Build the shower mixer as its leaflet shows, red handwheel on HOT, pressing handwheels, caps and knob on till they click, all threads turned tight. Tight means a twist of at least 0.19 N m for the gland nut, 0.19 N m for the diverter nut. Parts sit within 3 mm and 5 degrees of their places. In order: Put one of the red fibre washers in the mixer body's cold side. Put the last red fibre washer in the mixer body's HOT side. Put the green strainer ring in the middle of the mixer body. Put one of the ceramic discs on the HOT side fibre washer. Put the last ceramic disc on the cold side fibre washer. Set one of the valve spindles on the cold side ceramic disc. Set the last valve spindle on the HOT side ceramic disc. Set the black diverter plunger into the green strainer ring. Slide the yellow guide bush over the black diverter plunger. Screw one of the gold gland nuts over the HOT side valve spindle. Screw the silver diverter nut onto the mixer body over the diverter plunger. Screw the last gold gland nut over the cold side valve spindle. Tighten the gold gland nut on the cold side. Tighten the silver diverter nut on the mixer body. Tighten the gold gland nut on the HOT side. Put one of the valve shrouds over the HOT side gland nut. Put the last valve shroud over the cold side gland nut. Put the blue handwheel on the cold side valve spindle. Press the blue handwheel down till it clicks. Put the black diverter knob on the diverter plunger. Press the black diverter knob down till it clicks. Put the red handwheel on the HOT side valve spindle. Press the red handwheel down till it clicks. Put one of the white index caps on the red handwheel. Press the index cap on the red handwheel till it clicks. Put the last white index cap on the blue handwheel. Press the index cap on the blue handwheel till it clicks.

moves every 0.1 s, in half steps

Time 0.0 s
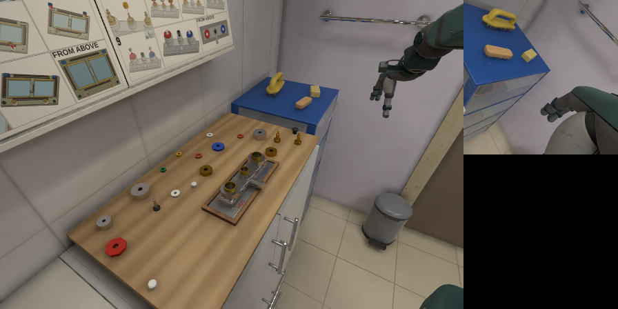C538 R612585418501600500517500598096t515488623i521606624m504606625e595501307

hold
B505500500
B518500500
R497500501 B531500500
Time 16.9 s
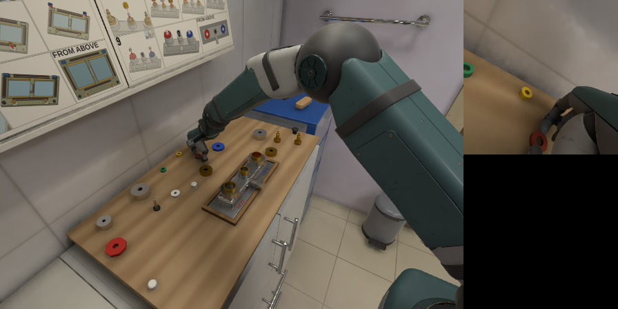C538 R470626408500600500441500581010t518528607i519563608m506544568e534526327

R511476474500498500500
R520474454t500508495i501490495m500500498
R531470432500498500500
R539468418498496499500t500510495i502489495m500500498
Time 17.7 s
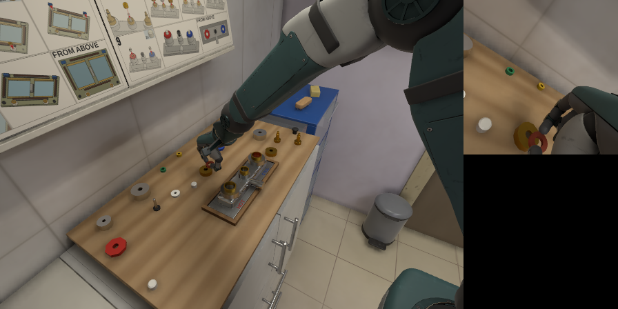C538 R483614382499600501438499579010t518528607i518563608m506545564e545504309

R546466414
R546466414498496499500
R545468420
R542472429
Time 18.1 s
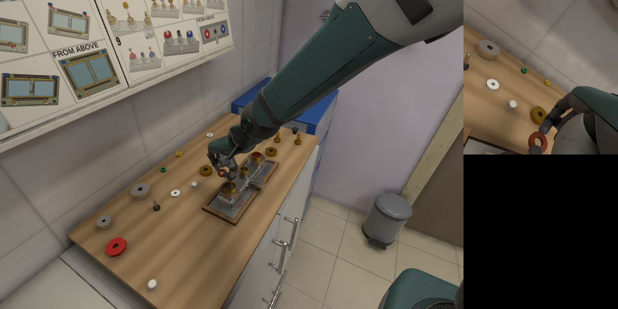C538 R493608365499600501437499577011t518528607i518563608m506545563e555495295

R532478447498498499500
R520486463
R508492482
R501498494
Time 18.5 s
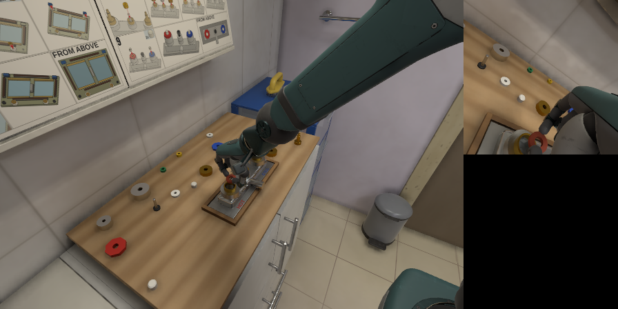C538 R498604357500600500436499577011t518528607i518563608m506545563e561492287

hold
hold
R500502500497504501500
R499504502495508504500
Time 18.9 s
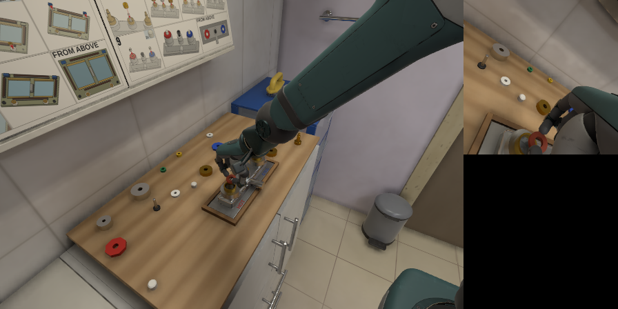C538 R498605357499600499437500578011t518528607i518563608m506545563e561492288

R498508503495514509500
R498510503494518510500
R498514503493522512500
R498516503492522514500
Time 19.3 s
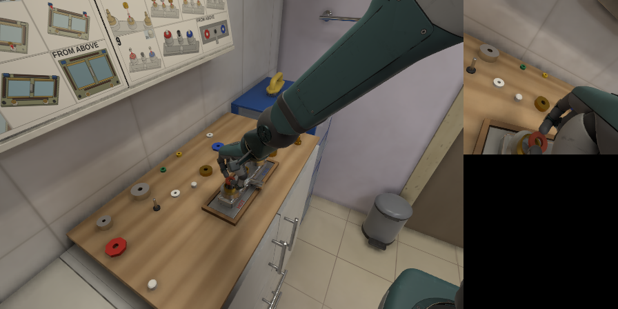C538 R497607357491599495448500585011t518528607i518563608m506545563e560492289

R499518502493518512500
R499518502496512507500
R499520502498506503500
R500518500
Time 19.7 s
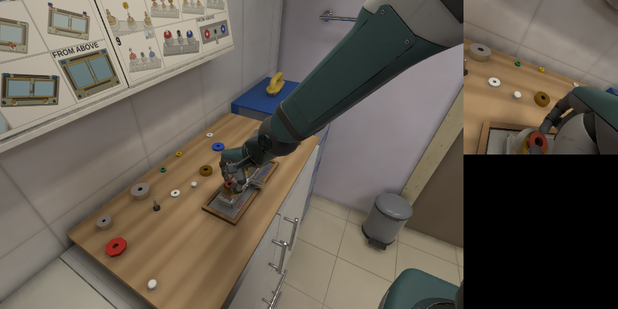C538 R497611358486599493455500589011t518528607i518563608m506545563e558493292

hold
hold
Rt500508496i502491496
Rt500503499i501497499
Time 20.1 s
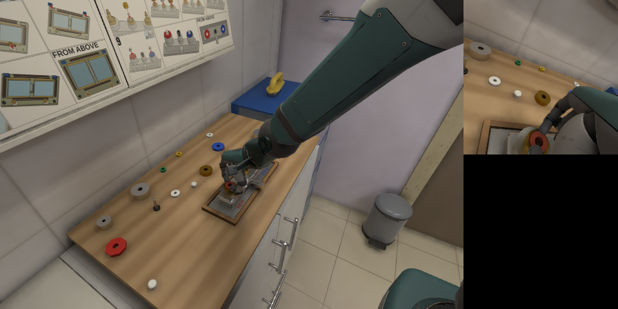C538 R497611358485599493455500589011t518529607i518563609m506545563e558494292

Rt500499500i500501500
Rt500496501i499503500
Rt499494500i499505500
R500502500
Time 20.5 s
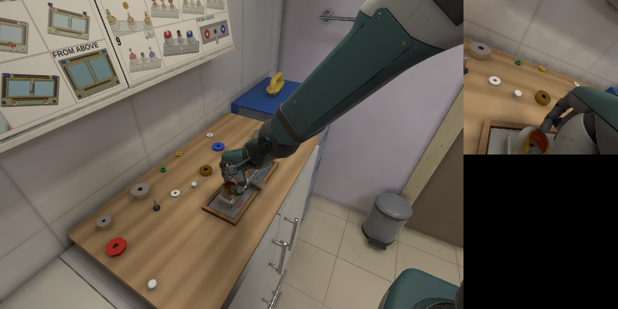C538 R497611358486599493455500589016t517525607i517566608m506545563e558494292

hold
Rt501500500
R497500501t500501500i499504500m500499503
R492488505499502502500m500499506
R481478512498504503500
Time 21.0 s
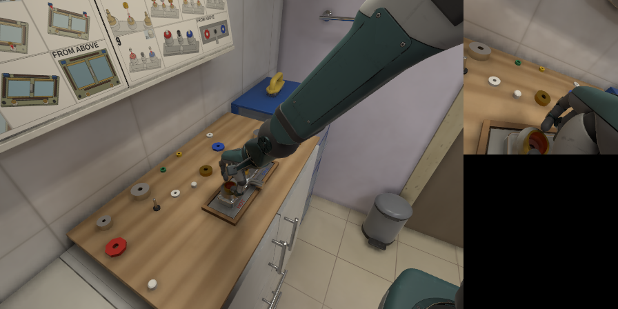C538 R497611358486599493455500589018t517524607i517569608m506545564e558494292

R458484531496506507500t500501499i500500499m500500506
R433500551496510511500m500500505
R415512561495512513500i500499500m500499505
R409514564494514515500i500499500
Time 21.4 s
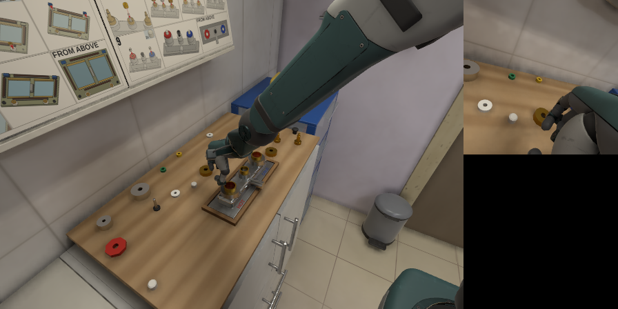C538 R485610367478597490461500592017t517525606i517570607m506544572e551498299

R406514565495512516500
R405514562495512516500
R403514561497512517500
R404514560497512517500
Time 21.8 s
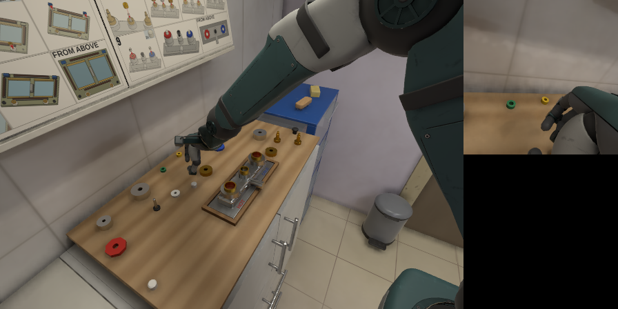C538 R467612378469594489468501595016t517525606i517569608m506543574e540507309

R407516554498510515500
R416518548499508513500
R441524533498506511500
R469528517
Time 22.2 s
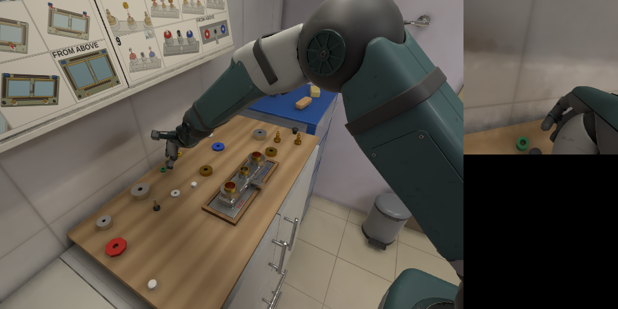C538 R448616389459591489474501597016t517525606i517569608m506543574e530519317

R490520506
R497508501
hold
hold
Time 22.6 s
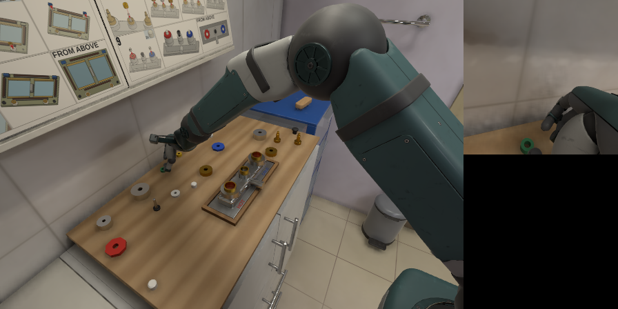C538 R447619390458590489475500597016t517525606i517569608m506543574e529521318

R495508501
R490518501
R486526501
R486530501502498501500
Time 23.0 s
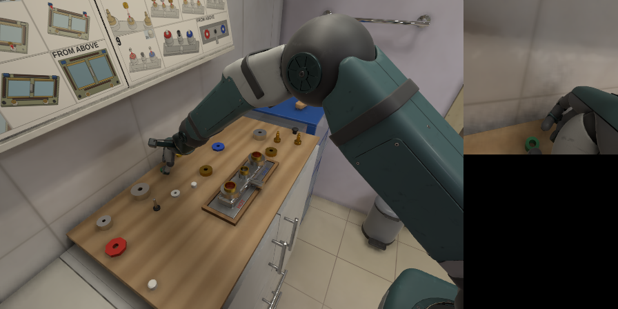C538 R445623390458590489474500597016t517525606i517569608m506543574e527523319

R487526499
R492520498
R495510497500500500500
R498504499
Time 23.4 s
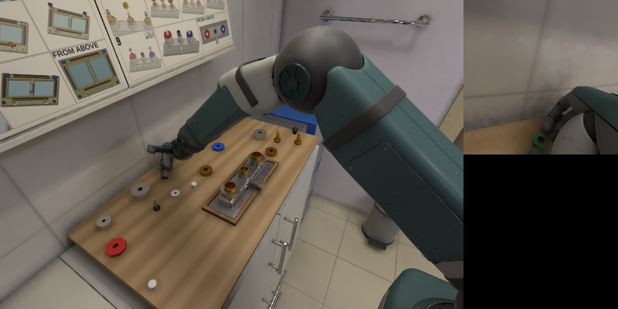C538 R443626390458590489474500596016t517525606i517569608m506543574e525526320

hold
Rt500504500i500495500
hold
hold
Rt500502500i500495500
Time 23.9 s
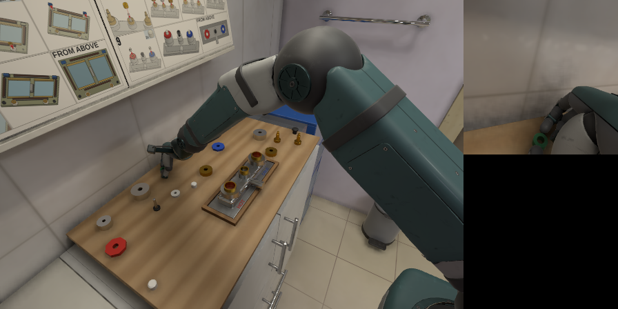C538 R443626390458590489474500596011t517528606i517565608m506543574e525526320

Rt500502500i500495500
hold
Rt500503500i500495500
Ri501495500
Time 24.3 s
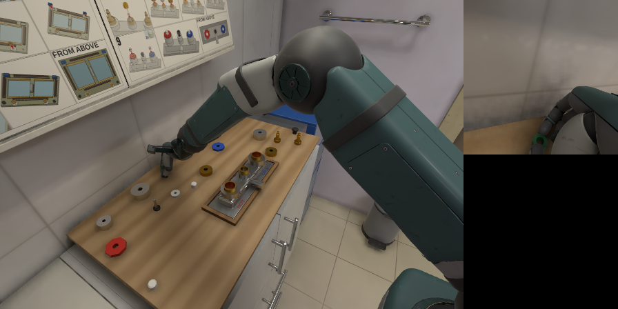C538 R443626390458590489474500596006t517531606i518560608m506543574e525526320

Rt500500499i500499499
Rt501503498i501497497m500500498
Rt501506497i501495496m500500497
Ri501494497m500500497
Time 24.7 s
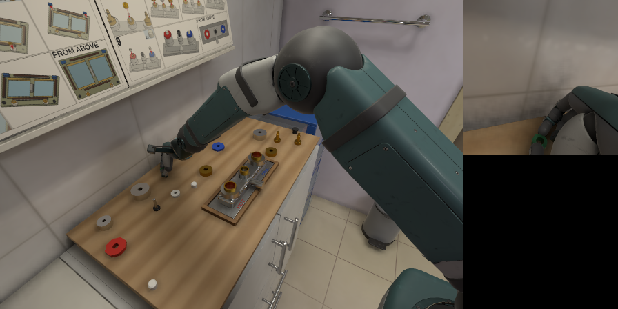C538 R443626390458590489474500596006t518531606i518560608m506543573e525526320

Rt500506497i501492496m500500497
Rt500504498i501494497m500500497
Rt500502499i501495499m500500497
Rm500500497
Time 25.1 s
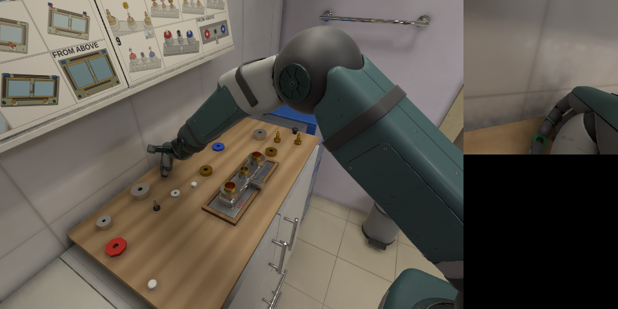C538 R443626390458590489474500596005t518532606i518560608m507543569e525526320

Ri501495498m500500497
R501500498m500501498
R503490499
R513480498
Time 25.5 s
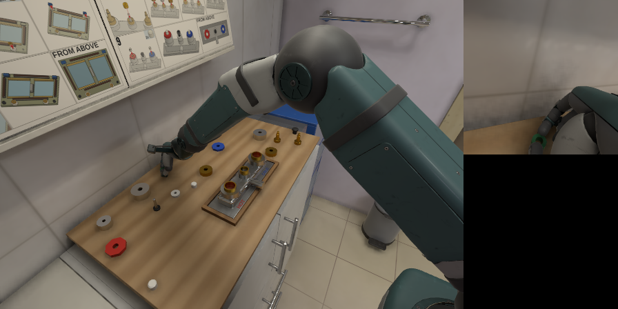C538 R443626390458590489474500596005t518532607i518560608m507544566e526526320

R539476497500504500500
R566476495500508500500
R592474489500510500500
R606470486500512500500t499503498m500500499
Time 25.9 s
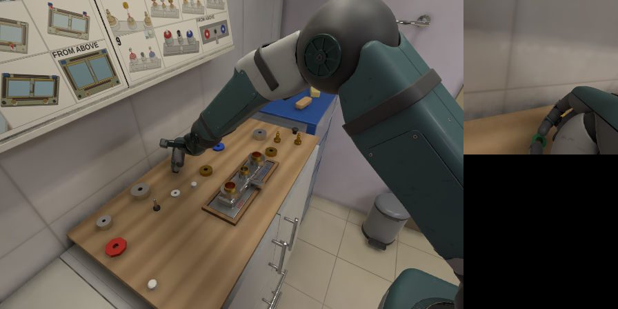C538 R456621389457590491478500598006t518532607i518560608m507544566e533517317

R612468480500514500500t499504497i501494497m500500498
R613468478498514499500
R611470473498514499500t499505497i501493496m500501498
R612468468499514497500t500506497i502492496
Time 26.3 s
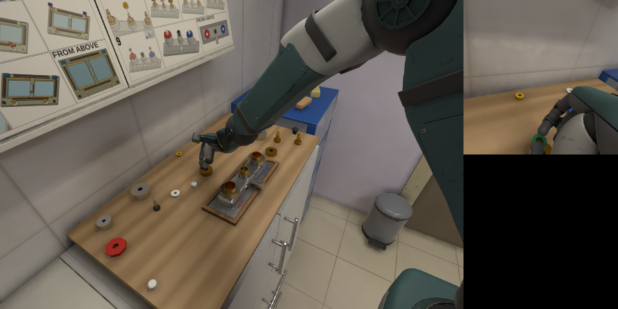C538 R478614385456590495488500599006t518532607i518560608m507544564e545505310

R611468466501512498500
R608468462501514498500
R602470461498514499500
R593472460498512499500
